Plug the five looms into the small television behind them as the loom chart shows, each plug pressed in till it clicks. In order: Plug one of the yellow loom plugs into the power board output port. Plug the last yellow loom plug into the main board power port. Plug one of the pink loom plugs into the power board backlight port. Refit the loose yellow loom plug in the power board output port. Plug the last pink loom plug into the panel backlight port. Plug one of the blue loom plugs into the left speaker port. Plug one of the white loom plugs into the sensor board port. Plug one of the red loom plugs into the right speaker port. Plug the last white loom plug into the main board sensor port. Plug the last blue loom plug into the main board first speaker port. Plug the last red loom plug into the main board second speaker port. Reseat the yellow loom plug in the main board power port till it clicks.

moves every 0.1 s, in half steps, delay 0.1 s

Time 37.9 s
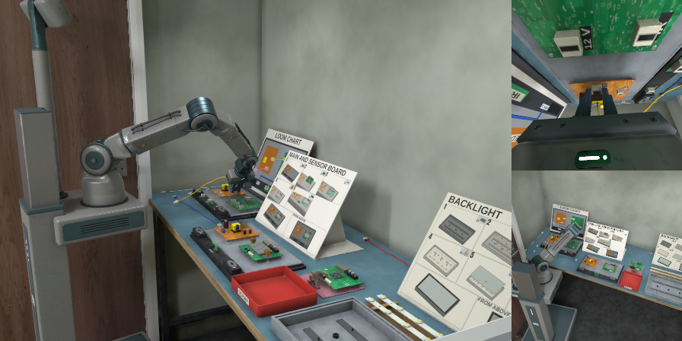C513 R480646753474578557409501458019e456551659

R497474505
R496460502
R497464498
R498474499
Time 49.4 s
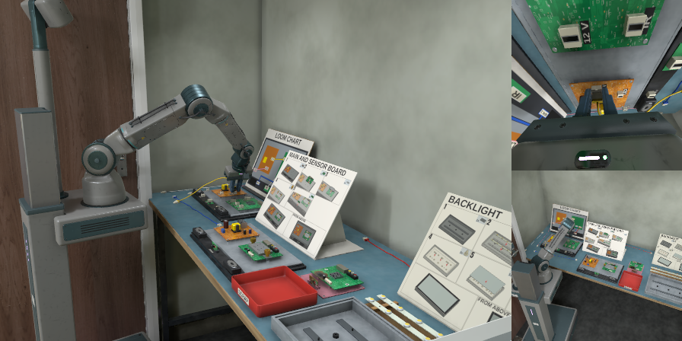C513 R480645753482589542409501459019e450541670

hold
hold
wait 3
R497506501
R497508501
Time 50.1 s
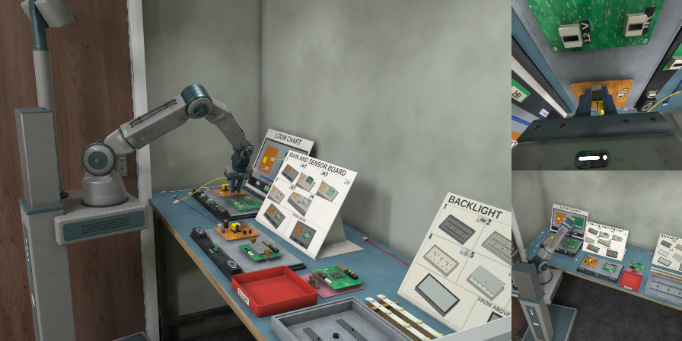C513 R480645753482589542409501459019e450541670

R499512502
R499514502
hold
hold
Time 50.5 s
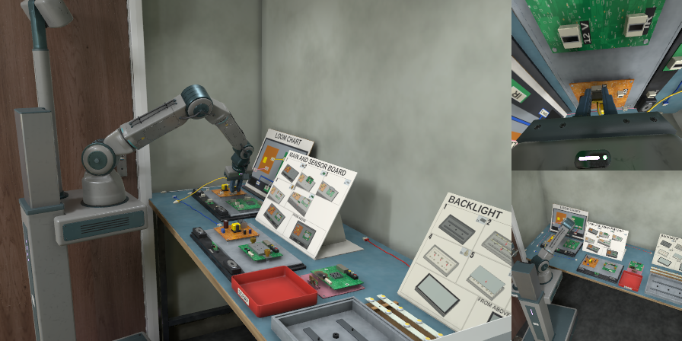C513 R480646753482589543409502459019e451541670

hold
R499514502
R499518502
R499522502
R499522502
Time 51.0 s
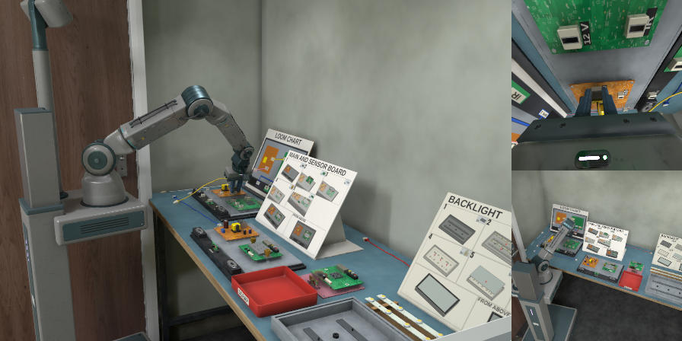C513 R480646753482589543409502459019e451542670

hold
R499524502
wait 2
R499518502
R499512502
R497502501
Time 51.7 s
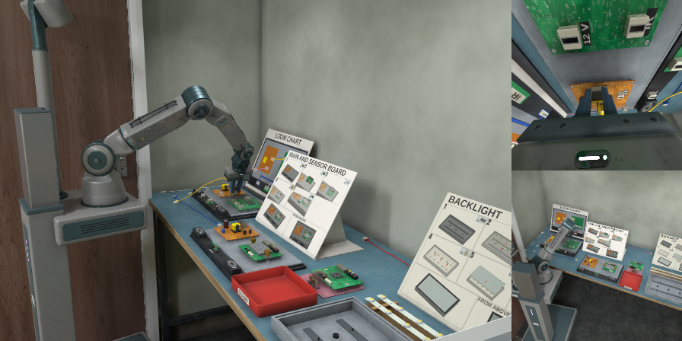C513 R480646753482589543409501459019e451542670

R497490501
R496474492496502499500
R492456480494504498500
R486450452488510497500
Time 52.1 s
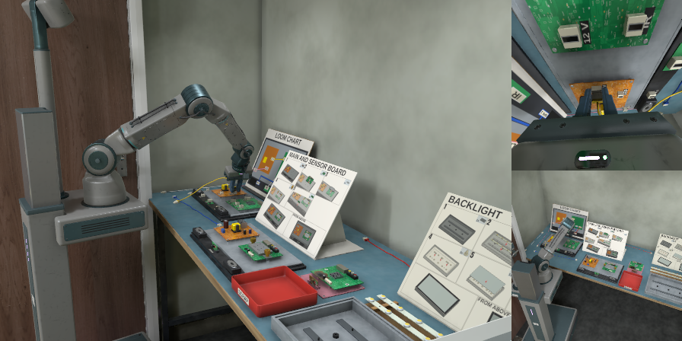C513 R479644753483589541409501459019e449539670

R482454430483516493500
R477456408471516486500
R476458395460512481500
R481464394449500476500
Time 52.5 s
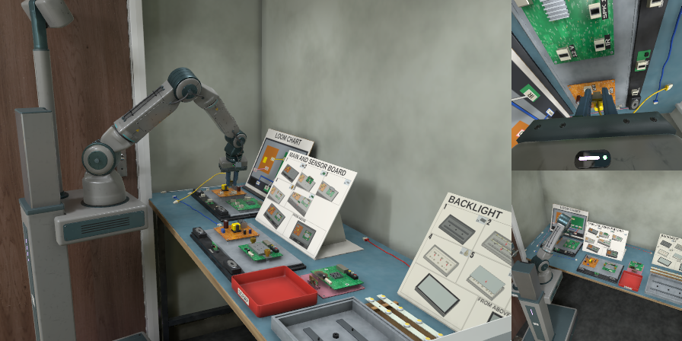C513 R475633737494596528405503469019e433518670

R488468399438488473500
R490474400433480475500
R490480400432478476500
R483492392434482476500
